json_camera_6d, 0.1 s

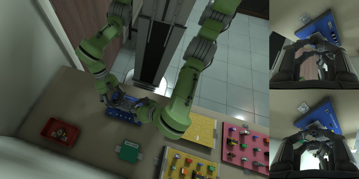R -81 60 625, 29 75 60, 79 -54 29, 19, tips 17 -19 147, 18 16 145, -18 5 141, -18 -4 141. L 14 77 620, -38 -6 92, -80 53 -29, 19, tips 20 16 145, 18 -19 147, -18 -5 141, -18 5 141. Base. Camera 658, 5 -42 -91
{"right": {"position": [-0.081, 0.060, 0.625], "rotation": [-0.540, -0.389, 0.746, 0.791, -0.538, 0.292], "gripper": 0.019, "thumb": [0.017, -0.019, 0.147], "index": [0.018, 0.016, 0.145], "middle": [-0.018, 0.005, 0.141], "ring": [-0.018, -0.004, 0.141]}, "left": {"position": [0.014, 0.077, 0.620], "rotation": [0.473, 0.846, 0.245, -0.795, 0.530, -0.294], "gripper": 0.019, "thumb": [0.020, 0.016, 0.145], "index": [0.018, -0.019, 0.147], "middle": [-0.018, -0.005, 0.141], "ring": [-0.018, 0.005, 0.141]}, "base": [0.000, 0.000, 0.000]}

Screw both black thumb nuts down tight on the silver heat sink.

{"right": {"position": [-0.082, 0.059, 0.624], "rotation": [-0.529, -0.397, 0.750, 0.800, -0.527, 0.286], "gripper": 0.004, "thumb": [0.019, 0.016, 0.126], "index": [0.017, -0.026, 0.118], "middle": [-0.018, -0.025, 0.121], "ring": [-0.018, 0.025, 0.120]}, "left": {"position": [0.015, 0.076, 0.621], "rotation": [0.465, 0.853, 0.237, -0.806, 0.518, -0.287], "gripper": 0.004, "thumb": [0.018, -0.015, 0.128], "index": [0.020, 0.028, 0.115], "middle": [-0.018, 0.025, 0.120], "ring": [-0.018, -0.026, 0.120]}, "base": [0.000, 0.000, 0.000]}
